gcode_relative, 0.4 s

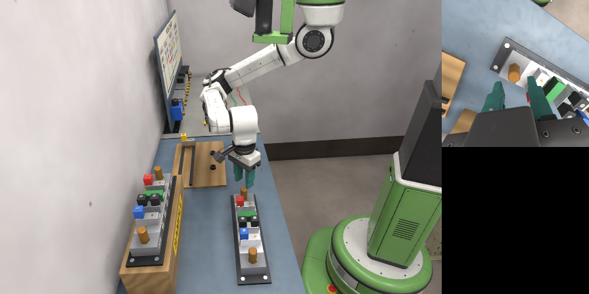R 451 324 981, 0 0 -100, -92 40 0, 38. Base. Camera 212 954 1576, 37 -74 -56, -91 -42 -5

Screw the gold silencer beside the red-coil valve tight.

G91 G1 X-5.1 Y-2.5 Z29.6 A0.0 B-0.1 C44.7 S91.3
